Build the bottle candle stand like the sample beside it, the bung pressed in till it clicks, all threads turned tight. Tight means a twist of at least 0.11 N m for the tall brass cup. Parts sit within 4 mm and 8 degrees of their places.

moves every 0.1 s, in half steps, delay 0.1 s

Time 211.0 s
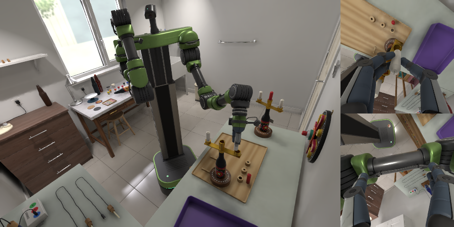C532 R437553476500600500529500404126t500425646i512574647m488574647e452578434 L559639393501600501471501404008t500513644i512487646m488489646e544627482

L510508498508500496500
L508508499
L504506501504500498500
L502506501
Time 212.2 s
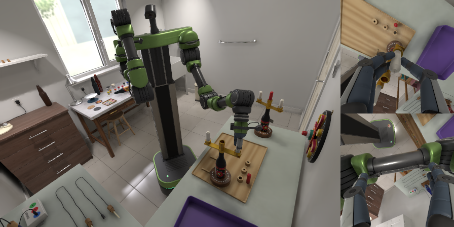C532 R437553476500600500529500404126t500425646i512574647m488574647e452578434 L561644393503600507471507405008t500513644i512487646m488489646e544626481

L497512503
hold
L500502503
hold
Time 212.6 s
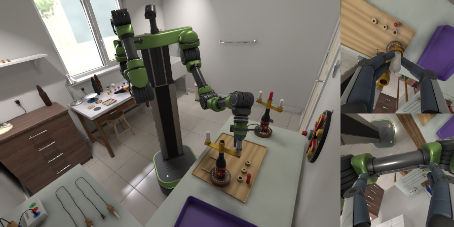C532 R437553476500600500529500404126t500425646i512574647m488574647e452578434 L561646393503600507471507405008t500513644i512487646m488489646e544627481

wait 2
Lt500487495i500513495m500512495
L499496502t500497499i500503499m500503499
L499494502t500501500i500499500m500499500
L499492502t500502500i500498500m500498500
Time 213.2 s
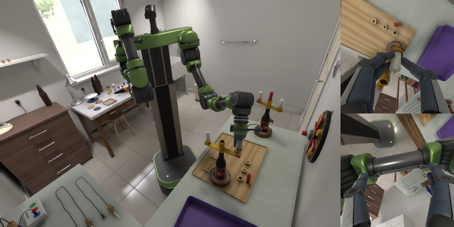C532 R437553476500600500529500404126t500425646i512574647m488574647e452578434 L561646393503600507471507405010t500515645i512486646m488488647e544627481

L499476502t500503500i500497500m500497500
L499456504t500505500i500495500m500493500
L500432503t500507501i500493500m500490500
L503420503500498500500t500504501i500495500m500493500
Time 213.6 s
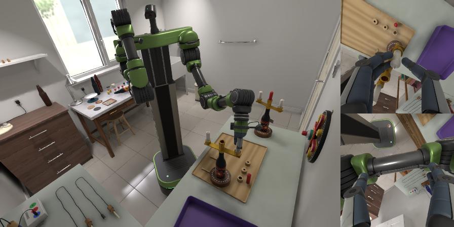C532 R437553476500600500529500404126t500425646i512574647m488574647e452578434 L561642393503600507471507405020t500519645i512482647m488483647e544625480

L518428500500494500500m500497500
L537452499499490502500t500501500
L559494497497484500500
L575534497497482500500
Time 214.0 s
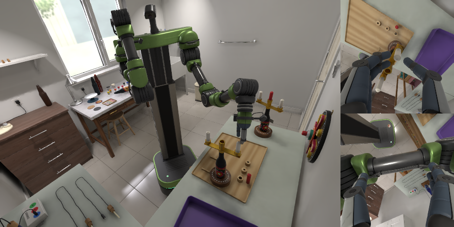C532 R437553476500600500529500404126t500425646i512574647m488574647e452578434 L565631392503600506474507404027t500523645i512478647m488478647e546620477

L571578499497484500500
L558608501496486502500
L540628504496490502500
L529634508494492501500
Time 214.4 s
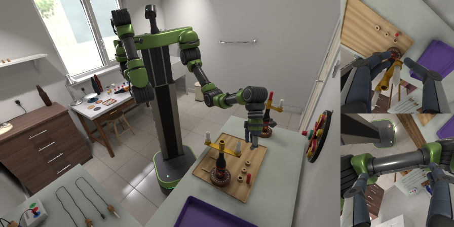C532 R437553476500600500529500404126t500425646i512574647m488574647e452578434 L576644392501600505483505402028t500523645i512478647m488478647e551622480

L525636513494494501500
L526636516
L524638515494498501500
L517638511
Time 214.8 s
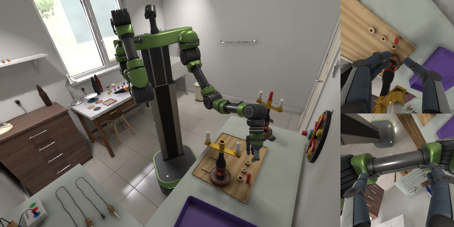C532 R437553476500600500529500404126t500425646i512574647m488574647e452578434 L581668393500600503487503401028t500523645i512478647m488478647e551630487

L511630509496502499500
L505614507497504500500
L502588504497504500500
L499562504497504500500
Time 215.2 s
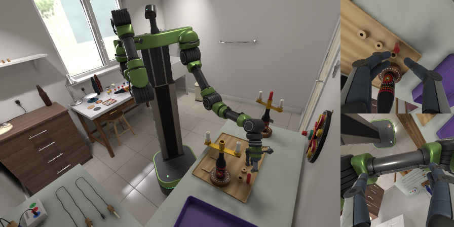C532 R437553476500600500529500404126t500425646i512574647m488574647e452578434 L583687394500600501486501401028t500523645i512478647m488478647e551634491

L499534502
hold
hold
hold
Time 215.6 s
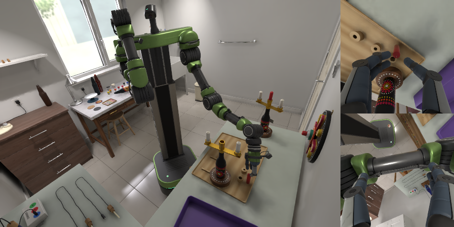C532 R437553476500600500529500404126t500425646i512574647m488574647e452578434 L583696394500600500484500401028t500523645i512478647m488478647e551634491

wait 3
L499498504
L499500504
L497516503
L496534502
L496556502
L497568503
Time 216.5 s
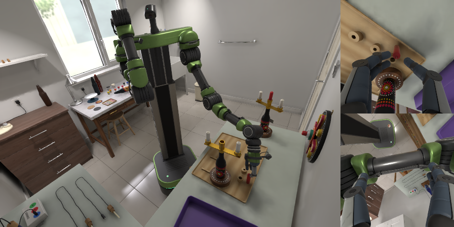C532 R437553476500600500529500404126t500425646i512574647m488574647e452579434 L583698394500600500484500401028t500523645i512478647m488478647e551634491

L497564503
L497550503
L499528504
hold
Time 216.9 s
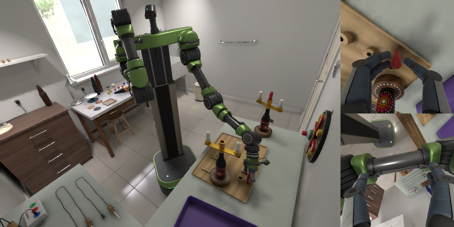C532 R437553476500600500529500404126t500425646i512574647m488574647e452578434 L583708394500600500484500401028t500523645i512478647m488478647e552632489

hold
L499498502
hold
hold
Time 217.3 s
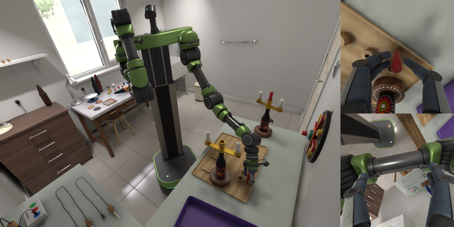C532 R437553476500600500529500404126t500425646i512574647m488574647e452578434 L583711394500600500484500401028t500523645i512478647m488478647e552631488

L497498503
hold
Lt500496500i500504500m500504500
Lt500495500i500505500m500505500
Li500505500m500505500
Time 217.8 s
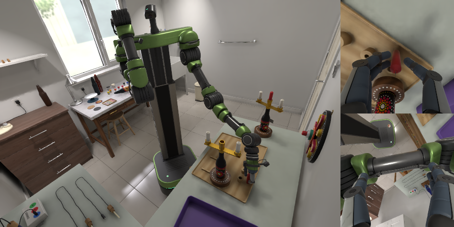C532 R437553476500600500529500404126t500425646i512574647m488574647e452578434 L583711394500600500484500401027t500523645i512478647m488478647e552631488

Lt500495500i500505500m500505500
Lt500495500i500505500m500505500
Lt500495500i500505500m500505500
Lt500501500i500505500m500503500
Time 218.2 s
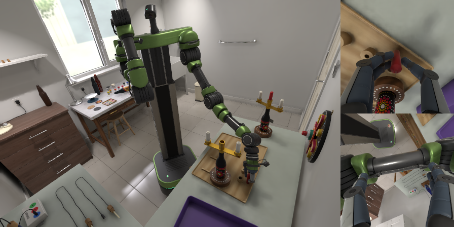C532 R437553476500600500529500404126t500425646i512574647m488574647e452578434 L583711394500600500484500401015t500517645i512484647m488484647e552631488

Lt500495498i500504498m500504498
Lt500485493i500510495m500511495
Lt500477488i500515492m500516492
L497494503t500477488i500517492m500517492
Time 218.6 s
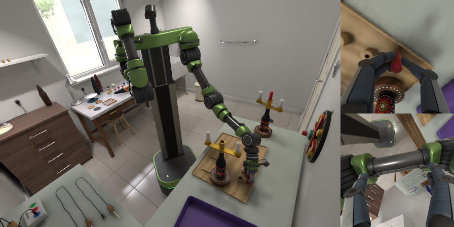C532 R437553476500600500529500404126t500425646i512574647m488574647e452579434 L583711394500600500484500401010t500515645i512487646m488487646e552631488

L497478503500498500500
L499456504500494500500t500480490
L498426506499488502500
L497402510500484500500
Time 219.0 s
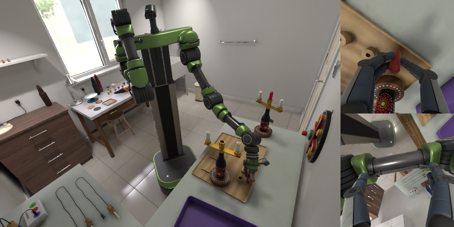C532 R437553476500600500529500404126t500425646i512574647m488574647e452578434 L583709394500600500485500401008t500513644i512487646m488487646e552632489

L492384519500482500500
L486372530500482500500
L480372543500482500500
L474376557500486500500
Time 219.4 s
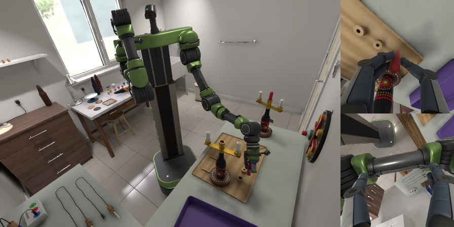C532 R437553476500600500529500404126t500425646i512574647m488574647e452578434 L582691396500600499495499400008t500513644i512487646m488487646e549638494

L466386570502490501500
L458392580
L451392576
L447388562503504500500
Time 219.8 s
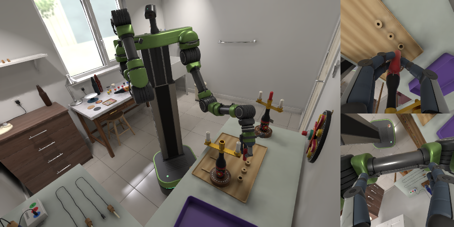C532 R437553476500600500529500404126t500425646i512574647m488574647e452579434 L578673405500600499501499400008t500513644i512487646m488487646e546644501

L443382538503510500500
L443378516503516500500
L440376495502520501500
L436380481502524501500
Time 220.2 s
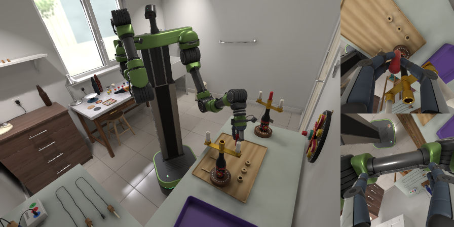C532 R437553477500600500529500404126t500425646i512574647m488574647e452579434 L569654415500600499499499400008t500513644i512487646m488487646e543644500

L422394472502530501500
L410412468500536500500
L406442470500538500500
L412468475500534500500
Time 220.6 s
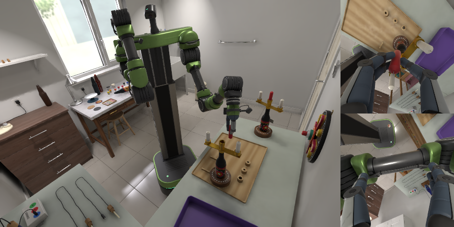C532 R437553476500600500529500404126t500425646i512574647m488574647e452579434 L556634411500600500482500402008t500513644i512487646m488487646e542636489

L434496482500526500500
L458510491499518502500
L480512496
hold
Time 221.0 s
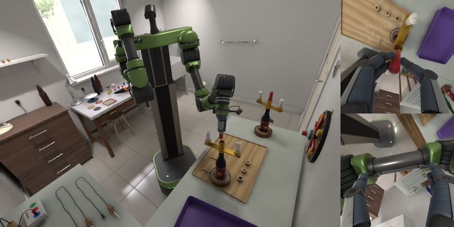C532 R437553476500600500529500404126t500425646i512574647m488574647e452579434 L544631407500600500465500406008t500513644i512487646m488487646e537633486

hold
L500500503500500500500
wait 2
Lt500481491i500518492m500518492
hold
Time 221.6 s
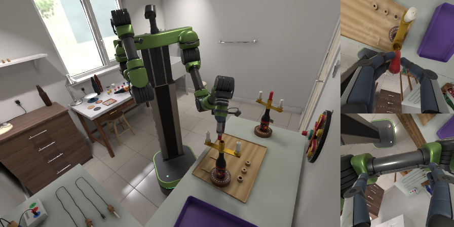C532 R437553476500600500529500404126t500425646i512574647m488574647e452579434 L543632406499600500463500407008t500513644i512487646m488487646e537634486

hold
L502498501501500498500
L504500498504500498500
L508502496508500496500
L511504496508500496500
L510506498508500496500
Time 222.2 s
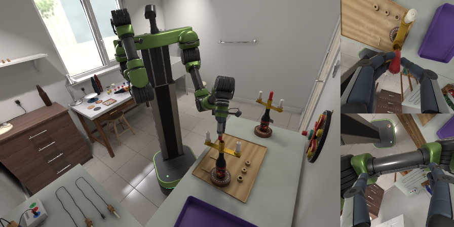C532 R437553476500600500529500404126t500425646i512574647m488574647e452579434 L544632406500600502464502407008t500513644i512487646m488487646e537633485

L510506498507500495500
L507508498505500497500
L506508499
L502510501
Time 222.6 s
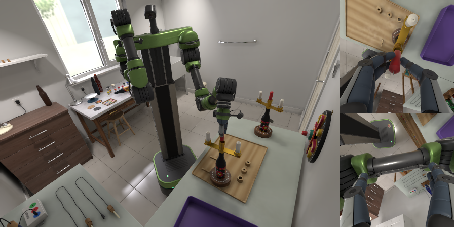C532 R437553476500600500529500404126t500425646i512574647m488574647e452579434 L545633405503600506464507407008t500513644i512487646m488487646e537631484

L502510501
L500512503
L500512503
L500514503
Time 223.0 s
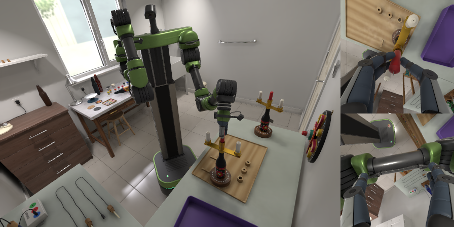C532 R437553476500600500529500404126t500425646i512574647m488574647e452579434 L546635405503600507464508407008t500513644i512487646m488487646e537632484

L499512502
L499514502
L499514502
L500514503
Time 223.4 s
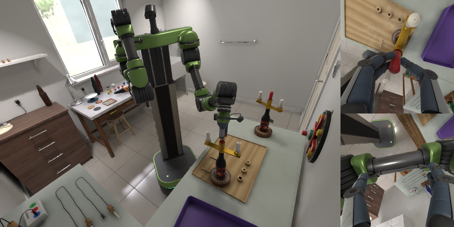C532 R437553476500600500529500404126t500425646i512574647m488574647e452579434 L546637405503600507464508407008t500513644i512487646m488487646e537633485

L500510503
hold
hold
hold
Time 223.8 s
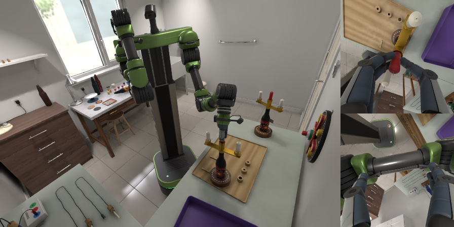C532 R437553476500600500529500404126t500425646i512574647m488574647e452579434 L546640405503600507464508407008t500513644i512487646m488487646e537634486

Lt500485493i500515493m500515493
L499496502t500494498i500506498m500506498
Lt500501500i500499500m500499500
L499492502t500502500i500498500m500498500
L499480504t500502500i500497500m500497500
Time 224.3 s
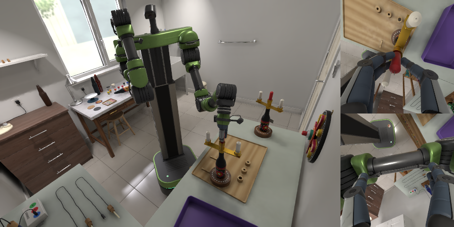C532 R437553476500600500529500404126t500425646i512574647m488574647e452579434 L546640405503600507464508407011t500514644i512487646m488487646e537634486

L499464504t500503500i500496500m500496500
L500442503t500512500i500487500m500487500
L502426501t500518501i500481500m500481500
L513418497500496500500i500485500m500485500
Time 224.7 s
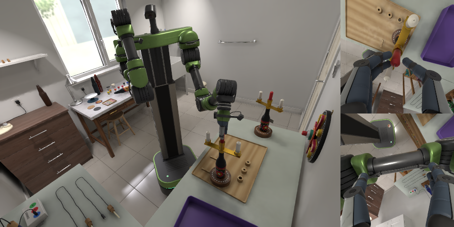C532 R437553476500600500529500404126t500425646i512574647m488574647e452579434 L546634405503600507464507407028t500523645i512478646m488478646e537632484

L526420493496492502500t500509501
L551428488495492503500
L572438484492494504500
L583448487493500502500
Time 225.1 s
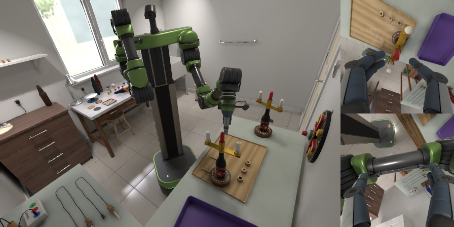C532 R437553476500600500529500404126t500425646i512574647m488574647e452579434 L549622404502600505467506406051t500535646i512466646m488466646e540624479

L577458491493504502500
L559472497494506501500
L541484500494506501500
L522494502
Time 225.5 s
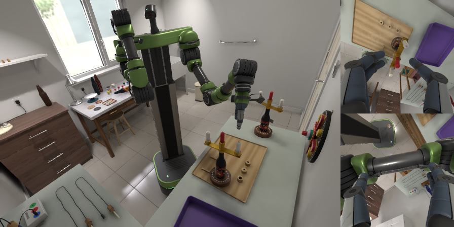C532 R437553476500600500529500404126t500425646i512574647m488574647e452578434 L563614401500600501465501406052t500535646i512466646m488466646e549618477

hold
L502498501500502500500
hold
hold
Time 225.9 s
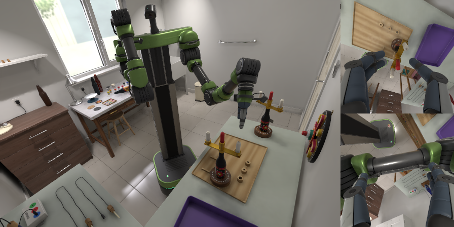C532 R437553476500600500529500404126t500425646i512574647m488574647e452578434 L565614401500600500464500407052t500535646i512466646m488466646e551617477

hold
hold
hold
hold
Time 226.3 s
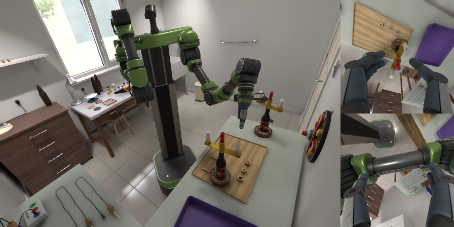C532 R437553476500600500529500404126t500425646i512574647m488574647e452578434 L566614401500600501463501407052t500535646i512466646m488466646e551617477

hold
hold
hold
